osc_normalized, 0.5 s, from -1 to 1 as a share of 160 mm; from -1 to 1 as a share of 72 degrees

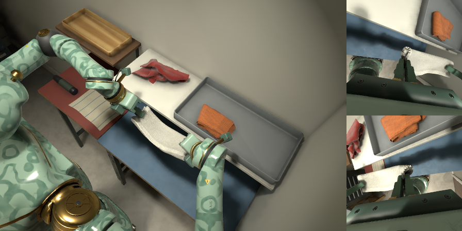R 404 -329 1206, 32 39 -86, 2 -91 -41, 7. L 397 -105 1204, 32 -37 -87, 2 -92 40, 6. Base. Camera 70 -472 1960, 44 30 -84, 63 -78 5

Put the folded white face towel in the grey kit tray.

[0.005, -0.001, 0.233, 0.000, 0.002, 0.002, 1.00, 0.001, 0.001, 0.237, 0.000, 0.000, 0.000, 1.00, 0.000, 0.000, 0.000]
